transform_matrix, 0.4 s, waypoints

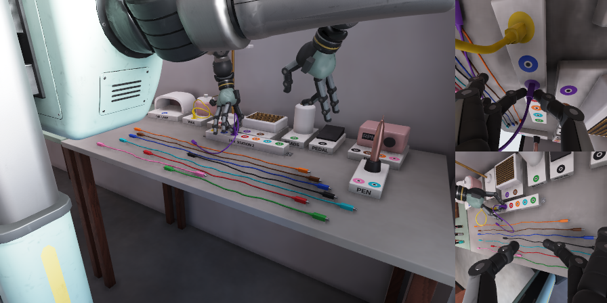R 482 -269 1022, 31 46 -83, 1 -88 -48, 39, tips 0 -29 145, 23 103 129, 0 28 147, -23 102 129. L 632 18 838, -20 -35 -91, 97 -21 -13, 10, tips 0 13 143, 23 -77 145, 0 -14 147, -23 -78 145. Base. Camera -255 -529 1180, 77 50 -39, 54 -84 -1
right matrix: 0.951 0.014 0.308 0.482 -0.136 -0.877 0.461 -0.269 0.277 -0.480 -0.832 1.022; gripper: 0.039; thumb: 0.000 -0.029 0.145; index: 0.023 0.103 0.129; middle: 0.000 0.028 0.147; ring: -0.023 0.102 0.129
left matrix: 0.148 0.968 -0.203 0.632 0.912 -0.213 -0.350 0.018 -0.382 -0.133 -0.914 0.838; gripper: 0.010; thumb: 0.000 0.013 0.143; index: 0.023 -0.077 0.145; middle: 0.000 -0.014 0.147; ring: -0.023 -0.078 0.145
base: 0.000 0.000 0.000

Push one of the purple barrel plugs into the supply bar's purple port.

right matrix: 0.951 0.014 0.308 0.481 -0.136 -0.877 0.461 -0.269 0.277 -0.480 -0.832 1.022; middle: 0.000 0.027 0.147; ring: -0.023 0.102 0.130
left matrix: 0.148 0.968 -0.203 0.632 0.912 -0.212 -0.350 0.018 -0.382 -0.134 -0.914 0.838; gripper: 0.031; thumb: 0.000 0.026 0.144; index: 0.023 -0.097 0.134; middle: 0.000 -0.023 0.147; ring: -0.023 -0.096 0.134
